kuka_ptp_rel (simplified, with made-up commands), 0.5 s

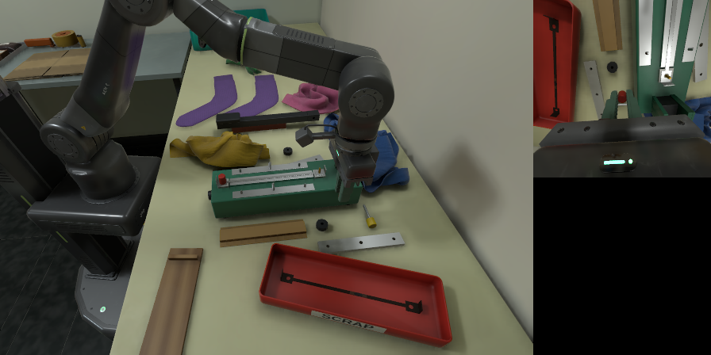R joints 5 51 51 0 78 -17, 696 -126 92, 0 0 -100, -20 98 0, 15. Torso joints 329. Base. Camera 597 -527 529, -10 70 -71, 99 10 -4

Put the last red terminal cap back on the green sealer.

PTP_REL {A1 -5.85, A2 -7.64, A3 9.45, A4 0.01, A5 -1.78, A6 5.85}
GRIP(0.0)
